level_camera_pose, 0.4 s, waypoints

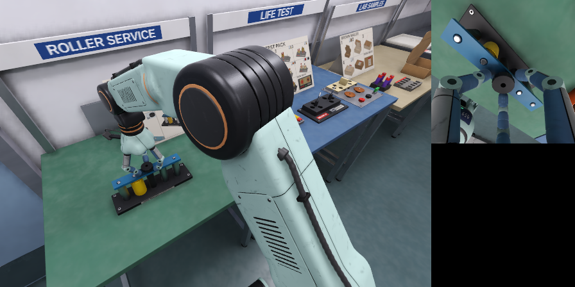R -219 487 417, 1 100 0, 64 0 76, 44, tips 0 -30 146, 26 15 147, -26 15 147. Base. Camera 605, 0 68 73, 100 0 0
R445622354501600500564500576044t500500500i500500500m500500500 B500500500

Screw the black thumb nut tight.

R445622354500600500486500599044t500500499
